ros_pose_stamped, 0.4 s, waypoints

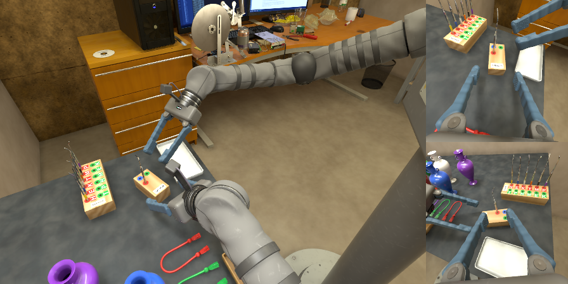R 694 114 109, 26 79 -56, 95 -32 0, 46. L 624 195 58, 72 -36 -59, -45 -89 0, 84. Camera 372 532 586, 26 -71 -66, -94 -34 -1
right_pose: {position: {x: 0.6940, y: 0.1136, z: 0.1088}, orientation: {x: -0.715, y: -0.516, z: -0.382, w: 0.276}}
right_gripper: {position: 0.0460}
left_pose: {position: {x: 0.6242, y: 0.1945, z: 0.0580}, orientation: {x: 0.868, y: -0.209, z: 0.438, w: 0.103}}
left_gripper: {position: 0.0840}

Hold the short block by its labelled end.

right_pose: {position: {x: 0.6983, y: 0.1311, z: 0.1004}, orientation: {x: -0.717, y: -0.513, z: -0.383, w: 0.275}}
left_pose: {position: {x: 0.6438, y: 0.1846, z: 0.0431}, orientation: {x: 0.868, y: -0.208, z: 0.438, w: 0.104}}
